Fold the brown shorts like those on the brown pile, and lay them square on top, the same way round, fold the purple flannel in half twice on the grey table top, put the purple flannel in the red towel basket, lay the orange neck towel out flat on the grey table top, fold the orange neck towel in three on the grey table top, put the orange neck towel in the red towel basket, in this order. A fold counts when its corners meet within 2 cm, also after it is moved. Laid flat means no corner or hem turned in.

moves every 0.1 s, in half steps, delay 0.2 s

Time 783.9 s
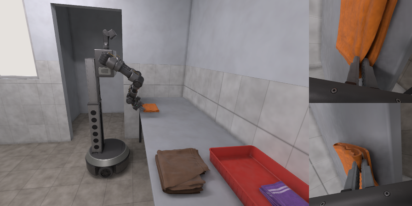C518 R480655661583555512446584492006e464563625 L473655711583555512446584492007e447563739

hold
L498500500
hold
R500500500
R500502500 L500502500
R500504500 L500504500
R498506500 L500506500
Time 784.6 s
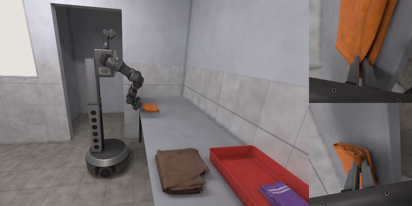C518 R480655661583555512446584492006e463564625 L473655711583555512446584492007e447563739

R498506498 L498506500
R496504499 L494504499
R491502498 L492502500
R487502498 L485502499
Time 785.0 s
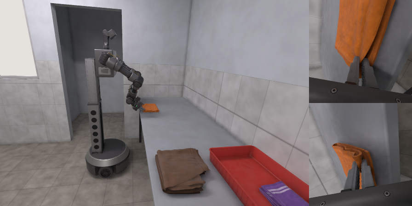C518 R480656661583555512446584492006e463564626 L473656711583554512446584492007e447563738

R483502497 L484502499
R481502496 L479502498
R479502496 L479502498
R479502496 L479502496
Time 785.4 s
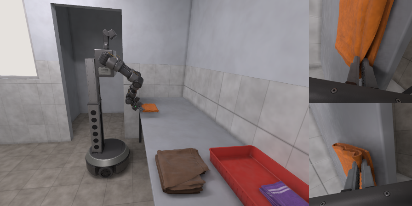C518 R477656661583555512446584492006e462565625 L470656711583554512446584492007e446565739

R479502496 L481500498
R481502496 L481500498
R481502496 L481500498
R481502496 L481502498500500502490
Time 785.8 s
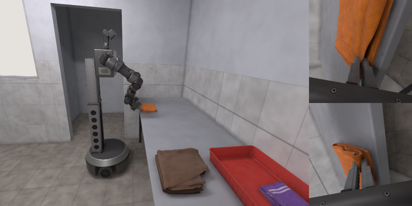C518 R474656660583555512446584492006e461567623 L466656710583554512446584492005e444567741

R479502496 L481500498
R479502496 L479500498
R479502496 L479500498
R483500497 L484500499
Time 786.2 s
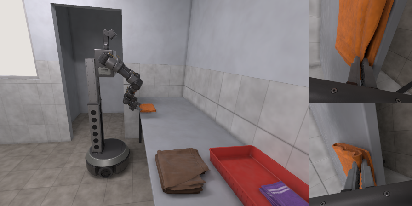C518 R470656660583555512446584492006e460569621 L463656710583555512446584493005e442569743

R487502496 L487502498
R491502498
hold
hold
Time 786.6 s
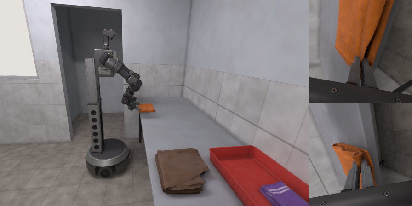C518 R467656659583555512446584492006e459571620 L460656709583555512446584493005e441571744

L500500500
hold
R500500500500500500503 L500498500500500500510
R502496500 L502496500500500500504
R504494499500500502511 L504494501500500500509
R504494499500500502500 L504494501
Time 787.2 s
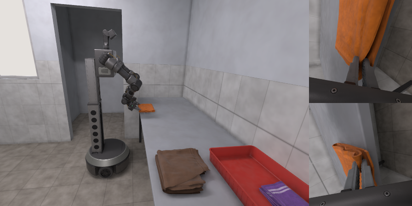C518 R467656659583554512446584492010e459571620 L460655709583554512446584493013e441571744

R506494501500500502509 L506492501500500500515
R506492501500500500500 L506490501
R504496501 L502496500
hold
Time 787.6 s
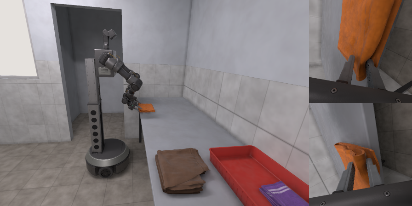C518 R468654659583555512446584492025e460570619 L461654710583554512446584493026e441570745

R502498500
hold
hold
hold
R496500501 L496500499
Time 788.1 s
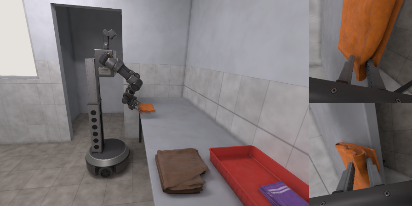C518 R468653659583555512446584492026e460570618 L461653710583555512446584493026e441570746

R492500500 L492500500e491512504
R485500497 L485500499e485516505
R481500496 L481500498e485516507
R479500498 L479498496e485514507
R477500498 L477500497e485514507
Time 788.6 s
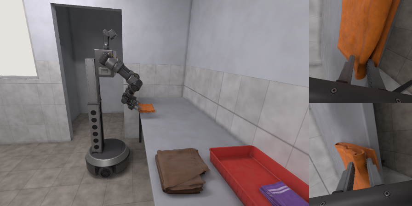C518 R466653659583555512446584492026e460571617 L459654709583555512446584493026e440572746

R477500498 L477500497e485514507
R477500497500500498500 L477500497e485514505
R477500497e482520493 L477500497500498498500e484516503
R479500496502500498504 L477500497500500498504
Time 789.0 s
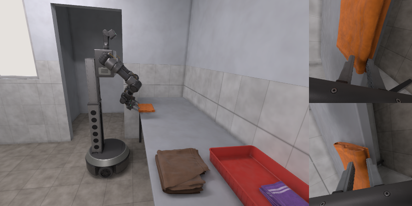C518 R462653658583555512446584492026e458573616 L455653709583555512446584493026e437575748

R479500496501500496500 L479500496501500496500
R481500496501500494516 L479502496501500496516
R483506497500500492500 L483506497500500492500
R485510499502500491506 L485510499500500490506
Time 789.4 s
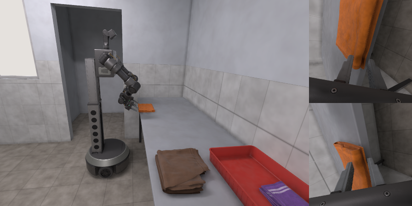C518 R458653658584553512448585492036e455577615 L451653708584553513447585493037e434577748

R488512500502500491500 L487512498502500491500
R492510500501500494500 L492510500501500494500
L496506499
hold
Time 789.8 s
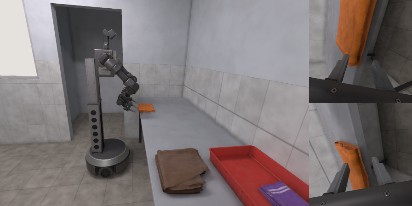C518 R455655657587548513453588493048e451579617 L448655708587548513452588493048e432580745

R500500500
hold
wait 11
L502492502500500502500
L502484502499502506500
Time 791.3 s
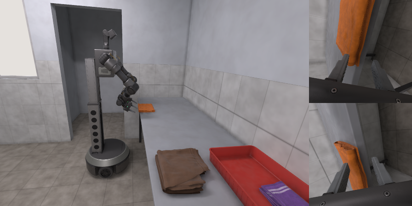C518 R455656657587547513453588493048e450580618 L448656708587547513453588493048e431581744

L505468505497502515500
L509456506494504522500
L516446511491504528500
L521448512490506531500
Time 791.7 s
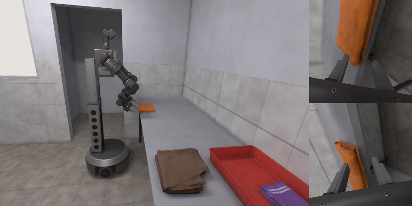C518 R455656657587547513453588493048e450580618 L448652708584553512447585493048e432579748

L525462513488508531500
L526478509486508529500
L523492502487508525500
L519500504489506518500e582390451
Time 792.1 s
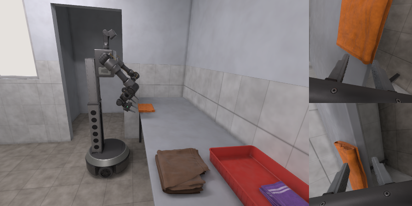C518 R455656658587547513453588493048e450580618 L452643711572570504431572489048e438569763

L517506513493504516500e560400474
L520506516491502516500e529422525
L527504515486506519500e486458593
L542502514480508520500e468474615
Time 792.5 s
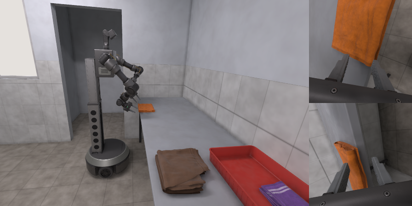C518 R455656657587547513453588493048e450580618 L456643712562578496422562488048e452549758

R498500502 L554502516476510523500e463478608
L558504513477512525500e464480587
L564508514477512525500e462490575
L565512518477510525500e463502559
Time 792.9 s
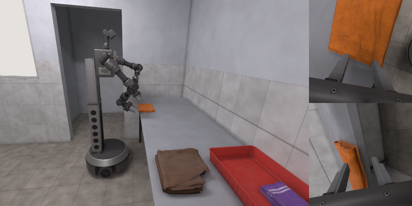C518 R455656658587547513453588493048e450580618 L464644715550585483414548485048e448543775

L561514520478508525500e468512541
L555514521482508522500e473520526
L540512514487506515500e484518511
L528508509490504510500
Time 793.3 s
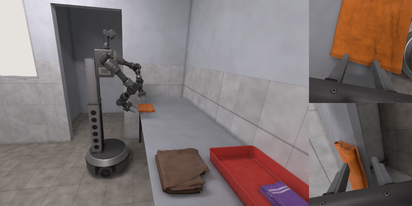C518 R455656657587547513453588493048e450580618 L476646718534588468406531485048e441542787

hold
L506500501
hold
L500500500
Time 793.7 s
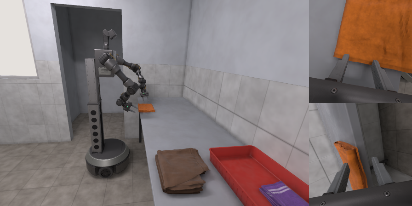C518 R455656657587547513453588493048e450580618 L481648720528588462404524486048e440544788

hold
hold
hold
L500500498
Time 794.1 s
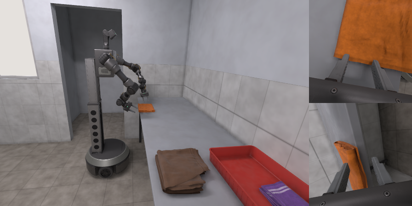C518 R455656657587547513453588493048e450580618 L481648720528588462404524486048e440544788

hold
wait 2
L493496497504500497500
L484492493505498495500
L469488488510496490500
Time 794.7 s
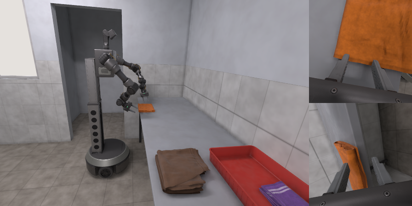C518 R455656657587547513453588493048e450580618 L481648719528588462404524486048e440544788

L458484486515494483500
L447482482520492478500
L441482479523490473500
L441484479523490473500e501532475
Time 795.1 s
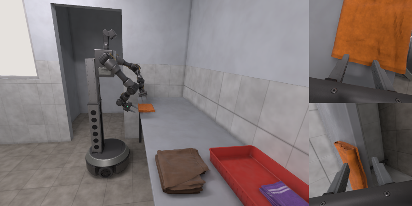C518 R455656657587547513453588493048e450580618 L476646718534588468406531485048e439545788

L445486481523490473500e503538467
L450490484523490473500e507540454
L452494483523490473500e519536435
L454496487523488473500e542520404
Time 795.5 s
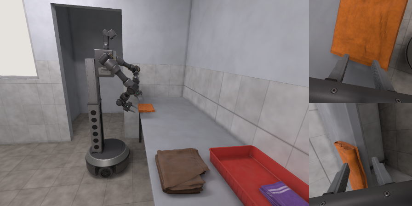C518 R455656657587547513453588493048e450581618 L465643714551584484414549486048e439550785

L457500488523488471500e549514380
L460512486518490468500e537526368
L459532490516490468500e505554383
L465542489512492467500e476576403
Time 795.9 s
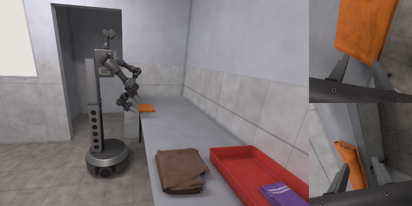C518 R455656658587547513453588493048e450580618 L456642711567575500426566488048e445555768

L472548491512492467500e455584428
R502500500 L482546493509494474500e455570448
R504502497 L495540495506496480500e464552462
R509502494 L504530499503498485500e472536475
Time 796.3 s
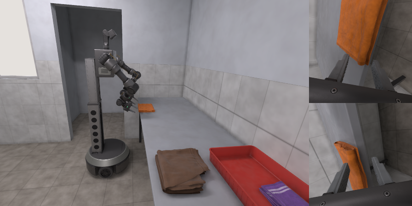C518 R455656657587547513453588493048e450580618 L449649709581558510442581491048e443567748

R511502494 L506522499502500489500e480526482
R514500497 L506514501501500494500e488514490
R515502501 L509506502e495506497
R517500503 L513502504e500498502
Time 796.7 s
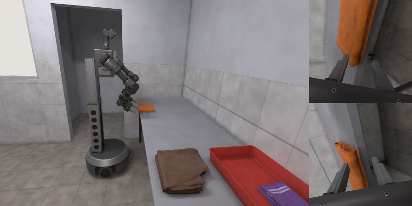C518 R456656656587547513453588493048e451580618 L449655708587548513452588493048e437575742

R521500502 L519500504e505494503
R525500503 L525500503e508492500
R527500505 L527500503e508492500
R526500505 L529500502
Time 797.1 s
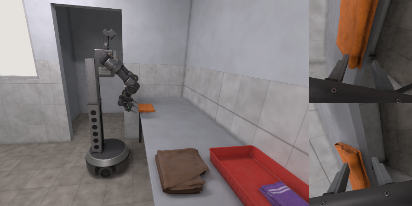C518 R460656657587547513453588493048e453578619 L451656709587547513453588493048e437575742

R523500503 L527500505
R519500502 L521500504
R513500502 L513500502
hold
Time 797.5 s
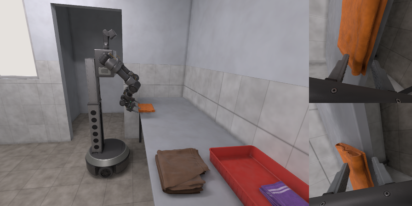C518 R465656658587547513453588493048e455575621 L457656709587547513453588493048e439573742

L502500500
hold
hold
hold
hold
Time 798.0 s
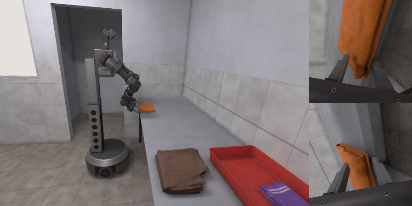C518 R466656658587547513453588493048e456574621 L459656710587547513453588493048e440573741

L500498502
hold
hold
hold
R500500500500500500492 L500500500500500500492
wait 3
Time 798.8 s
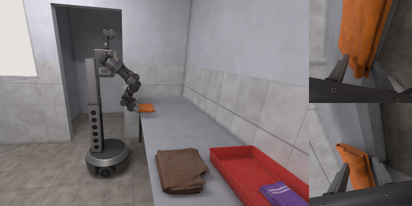C518 R466656658587547513453588493048e456574621 L459656710587547513453588493048e440572742

R500500500500500500492 L498498500500500500492
hold
R498498500
hold
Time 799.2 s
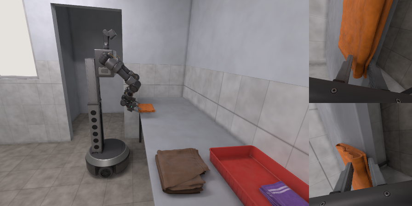C518 R466656658587547513453588493032e456574621 L459656710587547513453588493032e440572742

R500498498500500500492 L500500500500500500492
hold
hold
R498500500 L500498498
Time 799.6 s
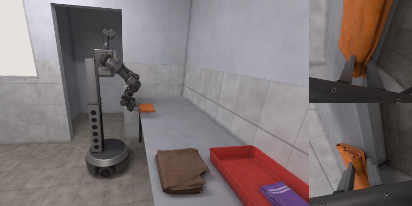C518 R466656658587548513453588493024e456575621 L458656710587547513453588493024e440572742

R498500500500500500490 L500498498500500500490
R498498500500500500490 L498498500500500500490
R500498500500500500492
R500498500500500500492
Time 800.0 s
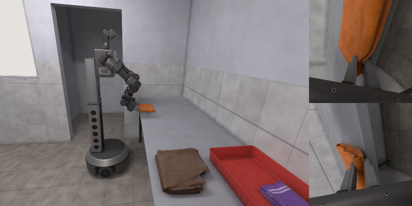C518 R466656658587548513453588493016e456575621 L458656710587547513453588493014e440572742

R500500500500500500506
hold
hold
hold
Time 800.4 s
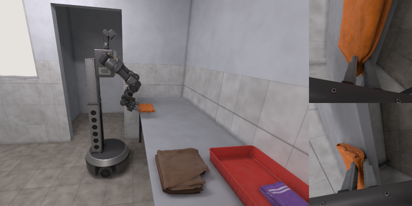C518 R466656658587548513453588493016e456574621 L458656710587547513453588493014e440572742

R500500500500500500492 L500500500500500500494
hold
hold
hold
R500498500500500500495 L500498500500500500495
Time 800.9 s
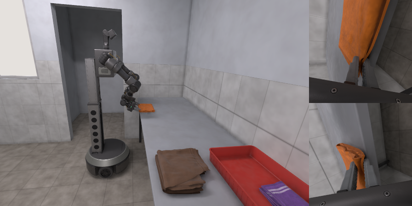C518 R466656658587548513453588493010e456574621 L458656710587547513453588493009e440572742

R500498500500500500495 L500498500500500500495
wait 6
R500500500498500502500 L500500500498500502500
R502498500499500506500 L500498500499500506500
R504494499499500515500 L504494501499500515500
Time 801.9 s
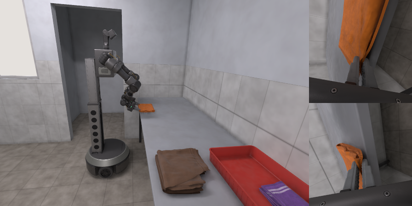C518 R466656658587547513453588493008e456574621 L458656710587547513453588493007e440572742

R506490501498500521500 L506490501498500521500
R511486502495500527500 L511484502495500527500
R515482501496500529500 L513482502496500529500
R516476501496500531500 L515478503494500532500
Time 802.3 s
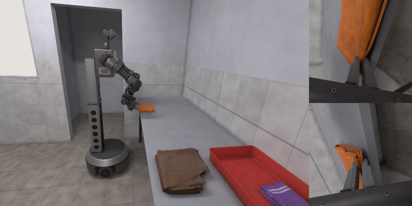C518 R467655658583555512446584492008e459572618 L459655710583554513446584492007e442570746

R517474503496500531500 L517476503494500532500
R519472504496500529500 L518470500494500532500
R521468504496500529500 L520468500496500529500
R525464503496500529500e508486458 L525464501495502527500e436544558
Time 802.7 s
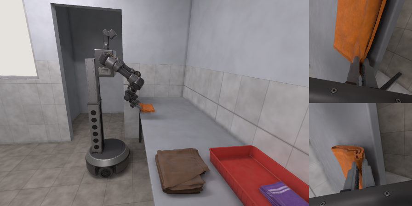C518 R470651658570570510430571490008e465565609 L462651710570570511430571490007e442565759

R527458505496500529500e513478473 L529458504495500527500e442552524
R533454503495500527500e520464490 L536452507495500527500e470534494
R535452503495500527500e533444500 L538452507495500527500e534474479
R538452505495500527500e545418511 L540450506497500527500e580420482
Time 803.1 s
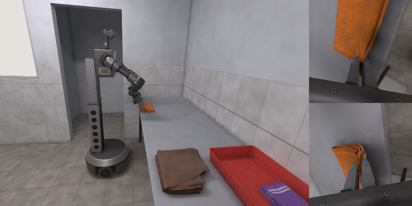C518 R474644659555583508418556488007e467562601 L466644711555583508418556488007e431572771

R538450505495500527500e546404515 L540448506497498527500e587398488
R536452505497500523500e537416511 L536450507497498525500e566406495
R536452505498500519500e528424507 L536450507498500521500e553416498
R536452505497500517500e524430507 L536450507499500515500e545418499
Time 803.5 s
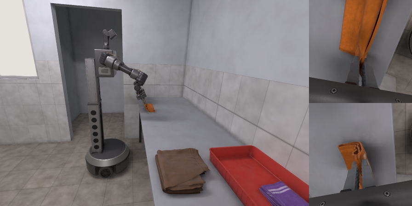C518 R481634660539592506409540486007e474548602 L473635712539592506409540487007e441562768

R540452506497500515500e518438507 L540450506498500513500e540414498
R542452506498500513500e513450504 L542452506498500513500e538410496
R544452505498500513500 L544452505498500513500e533412493
R540452504498500513500 L540452506498500513500e529418490
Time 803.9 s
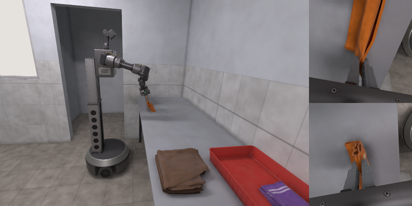C518 R488625661528596504405529486007e479534603 L481625713529596504405529486007e450546768

R536450505498500513500e508448511 L538450505498500513500e523424491
R531450504498500511500e509440514 L531448504498500513500e518428490
R529448504498500511500e507442515 L527446505498500513500e516428489
R521448504498500511500e504452511 L521446504498500511500e514430487
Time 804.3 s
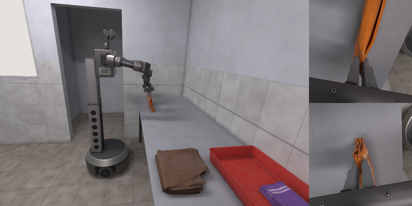C518 R496616662520598503403521486007e481526604 L489616714521598503403521486007e456530766

R517446503498500509500e504450509 L517446503498500509500e508432490
R515442501e504440507 L513444502e507430493
R513440502499500504500e501440506 L511440502499500504500e503434493
R508440500e499440506 L511438502e500438492
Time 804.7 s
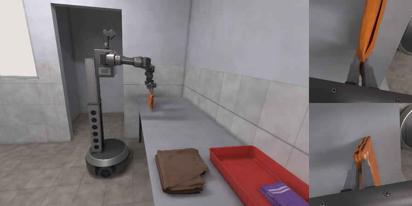C518 R501606663514599502402514485007e482515606 L493606715514599502402515485007e458516764

R508438500499500504500e497438507 L509438502501500504500e498438492
R508438500e495434507 L508438500501500504500e496436491
R507436503e491430508 L506436501e494432491
R504442501498500502500e491440504 L504440501e492434491
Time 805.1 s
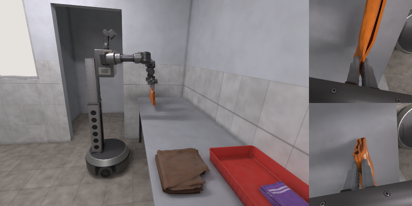C518 R503594663512599502402512485007e481503607 L496594715512599502402513485007e459504763

R502446500e492454502 L500448502498500502500e491446494
R500462498e494472499 L500460500e494466499
R500476500500500502500 L500474500
R500488500 L502488500500500502500
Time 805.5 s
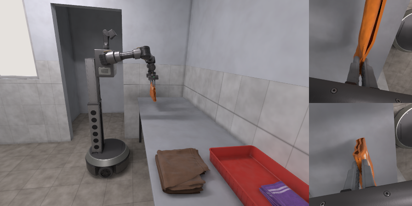C518 R504583663511599501402511485007e480492608 L497583716511599502402511485007e457492761

R502496500
L500500500
hold
hold
